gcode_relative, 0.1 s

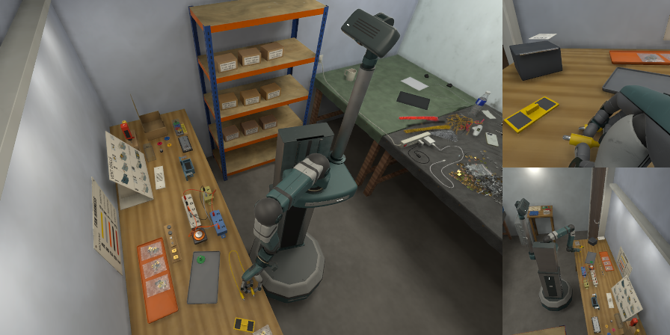R 375 -346 27, 66 -3 -75, -6 -100 -1, 2, tips 18 34 106, 18 58 107, 6 44 67. Base. Camera 738 -422 1311, -65 13 -75, 20 98 0

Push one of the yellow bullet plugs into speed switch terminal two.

G91 G1 X-1.8 Y-2.5 Z9.0 A-0.6 B0.5 C0.5 S0.1
M100 (thumb) -0.1 1.6 0.1
M100 (index) 0.4 -3.1 -1.4
